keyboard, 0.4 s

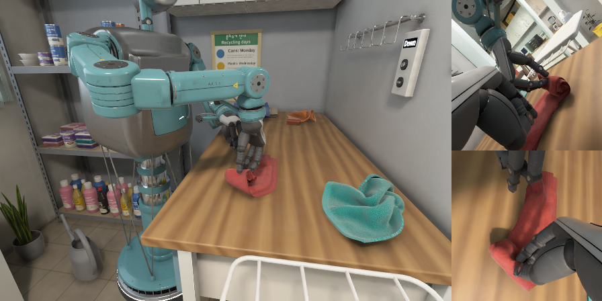R 39 262 553, -35 87 -35, 60 50 63, 2, tips 15 38 125, 21 56 126, 4 55 126. L 30 258 680, 20 87 -44, -35 49 80, 0, tips 21 -44 80, 17 -47 124, 6 -43 75. Base. Camera 1163, -1 36 93, 100 2 0

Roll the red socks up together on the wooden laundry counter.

R> d5 w5 k3 j3 x2
